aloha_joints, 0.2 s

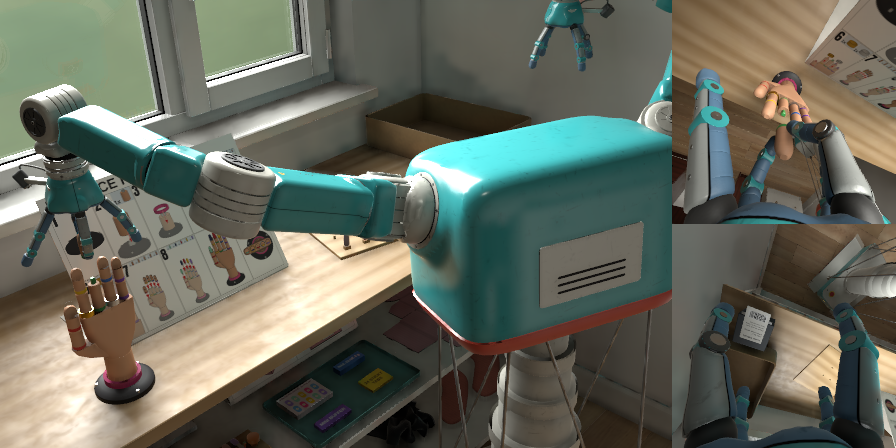R joints 130 78 -93 92 -57 105 131, 437 -324 328, 0 0 -100, 0 100 0, 126, tips 0 -73 123, 72 0 123, 0 72 123, -72 0 123. L joints 79 139 -73 78 -68 104 -33, 140 729 268, 2 1 -100, 100 9 2, 12, tips 0 13 122, 85 0 118, 0 -12 122, -75 0 122. Torso joints 298. Base. Camera -936 692 797, 84 -28 -46, -35 -93 -7
[1.373, 2.432, -1.282, 1.366, -1.193, 1.808, -0.576, 0.09, 0.000, 0.013, 0.122, 0.085, 0.000, 0.118, 0.000, -0.012, 0.122, -0.075, 0.000, 0.122, 2.263, 1.362, -1.627, 1.600, -0.998, 1.833, 2.293, 1.00, 0.000, -0.073, 0.123, 0.072, 0.000, 0.123, 0.000, 0.072, 0.123, -0.072, 0.000, 0.123, 0.298, 0.000, 0.000, 0.000]

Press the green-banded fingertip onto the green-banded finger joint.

[1.428, 2.442, -1.362, 1.414, -1.214, 1.761, -0.560, 0.00, 0.000, 0.001, 0.115, 0.085, 0.000, 0.118, 0.000, 0.007, 0.111, -0.075, 0.000, 0.122, 2.260, 1.363, -1.628, 1.603, -0.999, 1.829, 2.293, 1.00, 0.000, -0.073, 0.123, 0.072, 0.000, 0.123, 0.000, 0.072, 0.123, -0.072, 0.000, 0.123, 0.299, 0.000, 0.000, 0.000]
